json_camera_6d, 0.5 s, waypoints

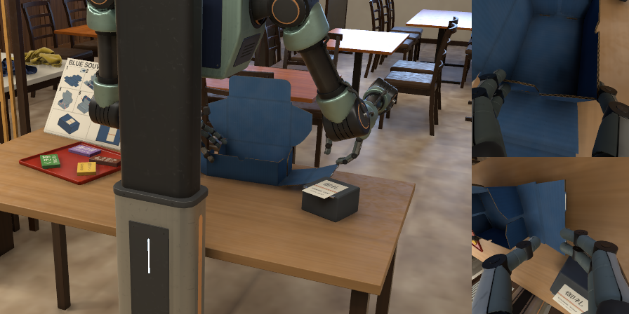R 300 -6 1871, -50 76 42, 78 61 -15, 28, tips 0 -23 145, 12 22 146, -12 22 146. L -65 -21 1999, 67 73 13, -22 37 -91, 122, tips 0 70 145, 12 -70 146, -12 -68 147. Base. Camera 715, 3 -94 -33
{"right": {"position": [0.300, -0.006, 1.871], "rotation": [0.370, -0.248, 0.895, 0.780, 0.606, -0.154], "gripper": 0.028, "thumb": [0.000, -0.023, 0.145], "index": [0.012, 0.022, 0.146], "middle": [-0.012, 0.022, 0.146]}, "left": {"position": [-0.065, -0.021, 1.999], "rotation": [0.706, -0.582, -0.404, -0.217, 0.365, -0.905], "gripper": 0.122, "thumb": [0.000, 0.070, 0.145], "index": [0.012, -0.070, 0.146], "middle": [-0.012, -0.068, 0.147]}, "base": [0.000, 0.000, 0.000]}

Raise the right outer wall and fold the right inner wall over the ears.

{"right": {"position": [0.335, 0.015, 1.864], "rotation": [0.370, -0.248, 0.895, 0.780, 0.606, -0.155], "gripper": 0.028, "thumb": [0.000, -0.024, 0.145], "index": [0.012, 0.022, 0.146], "middle": [-0.012, 0.021, 0.146]}, "left": {"position": [-0.064, -0.012, 2.000], "rotation": [0.710, -0.595, -0.376, -0.223, 0.317, -0.922], "gripper": 0.106, "thumb": [0.000, 0.067, 0.147], "index": [0.012, -0.077, 0.143], "middle": [-0.012, -0.052, 0.150]}, "base": [0.000, 0.000, 0.000]}
